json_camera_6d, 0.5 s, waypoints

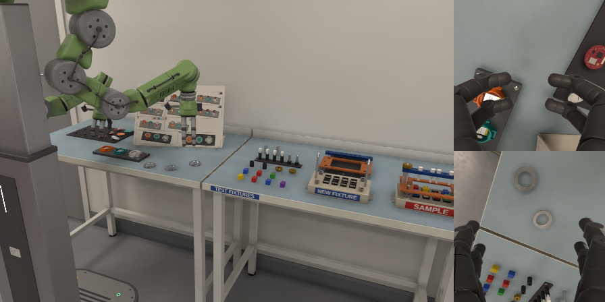R -150 -58 1490, -1 93 36, -9 -36 93, 126, tips 18 -74 147, 18 74 147, -18 74 147, -18 -74 147. L -577 -68 1732, -13 92 37, 3 -37 93, 42, tips 18 29 131, 18 -29 131, -18 -29 131, -18 29 131. Base. Camera 612, 1 -93 -36
{"right": {"position": [-0.150, -0.058, 1.490], "rotation": [-0.996, 0.023, -0.088, -0.090, -0.356, 0.930], "gripper": 0.126, "thumb": [0.018, -0.074, 0.147], "index": [0.018, 0.074, 0.147], "middle": [-0.018, 0.074, 0.147], "ring": [-0.018, -0.074, 0.147]}, "left": {"position": [-0.577, -0.068, 1.732], "rotation": [-0.991, -0.135, -0.022, 0.029, -0.366, 0.930], "gripper": 0.042, "thumb": [0.018, 0.029, 0.131], "index": [0.018, -0.029, 0.131], "middle": [-0.018, -0.029, 0.131], "ring": [-0.018, 0.029, 0.131]}, "base": [0.000, 0.000, 0.000]}

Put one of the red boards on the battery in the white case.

{"right": {"position": [-0.150, -0.058, 1.489], "rotation": [-0.996, 0.023, -0.088, -0.090, -0.356, 0.930], "gripper": 0.126, "thumb": [0.018, -0.074, 0.147], "index": [0.018, 0.074, 0.147], "middle": [-0.018, 0.074, 0.147], "ring": [-0.018, -0.074, 0.147]}, "left": {"position": [-0.627, -0.092, 1.826], "rotation": [-0.868, 0.164, -0.469, -0.496, -0.307, 0.812], "gripper": 0.042, "thumb": [0.018, 0.028, 0.131], "index": [0.018, -0.030, 0.131], "middle": [-0.018, -0.029, 0.130], "ring": [-0.018, 0.029, 0.131]}, "base": [0.000, 0.000, 0.000]}
